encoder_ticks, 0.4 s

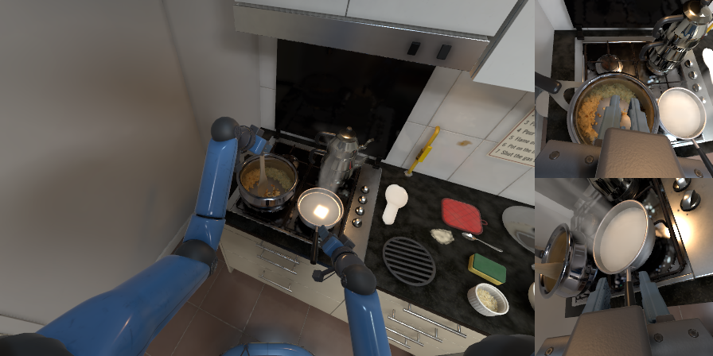R joints -1 -25 125 6 -45 37, 463 -197 201, 82 8 -57, -32 -76 -56, 42. L joints -12 34 91 19 -85 -22, 704 7 366, 54 -44 -72, -64 -77 0, 14. Torso joints 839. Base. Head 0 50. Camera 107 0 911, 64 0 -77, 0 -100 0
2042,1766,3471,2111,1531,2466,42,1908,2438,3081,2260,1085,1794,14,839,0,0,2048,2049,2617

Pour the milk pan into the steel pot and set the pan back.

2041,1766,3471,2111,1532,2466,42,1871,2458,3044,2238,1110,1818,0,839,0,0,2048,2051,2616
